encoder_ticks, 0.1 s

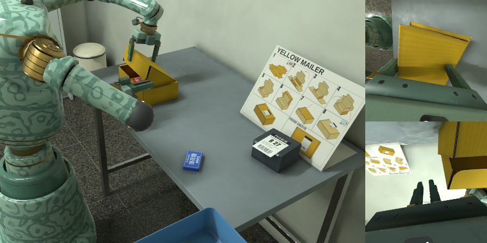R joints 70 39 -112 134 0 -127 135, 464 -127 138, 100 6 0, -6 98 -17, 16. L joints 108 19 -105 75 145 -106 0, 531 104 131, -25 -1 -97, 97 7 -25, 106. Torso joints 254. Base. Camera -44 -1343 864, 39 73 -56, 89 -46 3
2850,2486,768,3573,2046,608,3586,16,3282,2269,849,2906,3700,845,2051,106,254,0,0,2048

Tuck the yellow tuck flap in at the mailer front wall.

2994,2607,647,3614,2012,710,3525,16,3282,2311,848,3026,3561,941,2090,105,254,0,0,2048
